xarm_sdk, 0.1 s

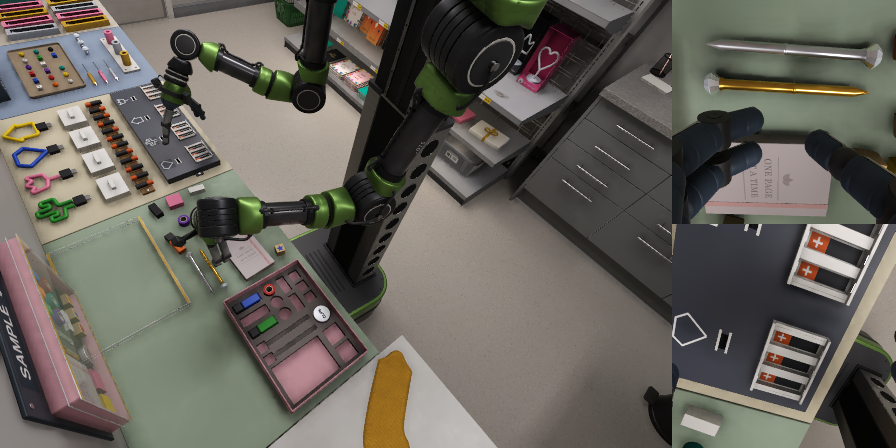R 422 -360 958, 0 0 -100, -87 -50 0, 126, tips 0 -75 146, 12 74 147, -12 74 147. L 505 72 926, -1 2 -100, 7 -100 -2, 25, tips 0 21 145, 12 -21 147, -12 -21 147. Base. Camera 612 554 1730, -43 -41 -80, -83 54 16
right.set_servo_cartesian([421.8, -360.2, 958.0, 179.8, 0.0, -60.0])
right.set_gripper_position(850)
right.move_thumb(0.0, -75.0, 145.5)
right.move_index(11.5, 73.7, 146.7)
right.move_middle(-11.5, 73.7, 146.7)
left.set_servo_cartesian([504.6, 71.6, 926.2, -179.0, 0.3, 3.9])
left.set_gripper_position(169)
left.move_thumb(0.0, 21.5, 145.0)
left.move_index(11.5, -20.8, 146.8)
left.move_middle(-11.5, -20.5, 146.5)
base.move(0.0, 0.0, 0.0)

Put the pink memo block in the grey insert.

right.set_servo_cartesian([421.8, -360.2, 957.9, 179.8, 0.1, -60.0])
right.move_thumb(0.0, -74.8, 145.6)
right.move_index(11.5, 73.6, 146.8)
right.move_middle(-11.5, 73.6, 146.8)
left.set_servo_cartesian([516.3, -14.3, 925.4, -179.6, 0.2, 2.6])
left.move_thumb(0.0, 21.0, 145.1)
left.move_index(11.5, -20.2, 146.8)
left.move_middle(-11.5, -20.3, 146.4)
